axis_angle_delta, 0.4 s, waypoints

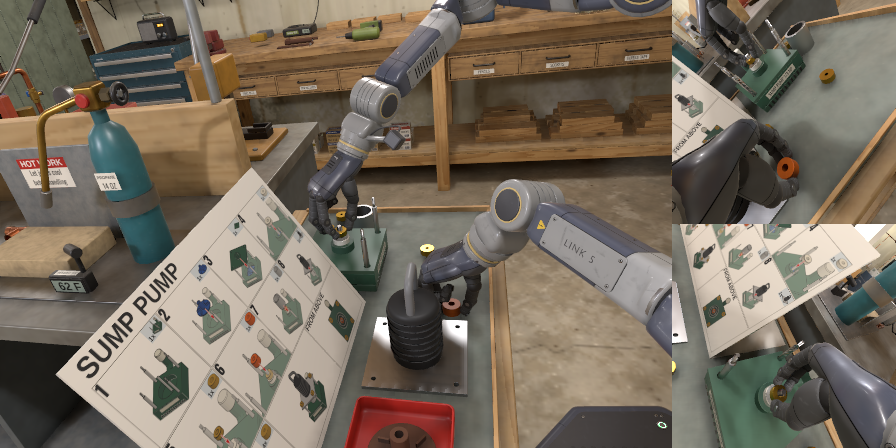R 593 -123 103, 0 -1 -100, 84 55 -1, 16, tips 14 30 124, 24 61 126, 5 61 125, -10 42 56, -22 42 51. L 404 12 24, 0 0 -100, -89 45 0, 26, tips 15 -26 125, 23 -67 125, 6 -67 125, -10 -40 66, -21 -39 60. Base. Camera 441 638 546, 18 -85 -49, -98 -12 -15

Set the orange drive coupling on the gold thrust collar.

right position: 0.0 0.0 -0.5; gripper: 2.0; thumb: 0.0 -0.2 0.0; index: 0.0 0.3 0.0; middle: 0.0 0.2 0.0; ring: 0.0 0.0 0.0; little: 0.0 0.0 0.0
left position: 0.0 0.0 0.0; gripper: 0.9; thumb: 0.0 -0.6 -0.1; index: 0.0 0.4 0.0; middle: 0.0 0.3 0.0; ring: 0.0 0.0 0.0; little: 0.0 0.0 0.0
base: 0.0 0.0 0.0
